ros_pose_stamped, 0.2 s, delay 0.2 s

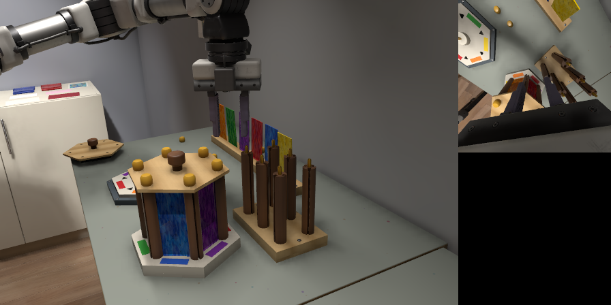R 735 -160 181, -1 0 -100, 91 -41 -1, 38. Base. Camera 551 -798 388, 25 90 -35, 96 -29 -5
pose: {position: {x: 0.7348, y: -0.1600, z: 0.1810}, orientation: {x: -0.839, y: -0.544, z: 0.002, w: 0.004}}
gripper: {position: 0.0383}
base: {forward: 0.0000, left: 0.0000, turn_left: 0.000}

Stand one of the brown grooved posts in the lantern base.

pose: {position: {x: 0.7501, y: -0.1847, z: 0.1757}, orientation: {x: -0.837, y: -0.547, z: -0.001, w: 0.004}}
base: {forward: -0.0001, left: -0.0001, turn_left: 0.000}
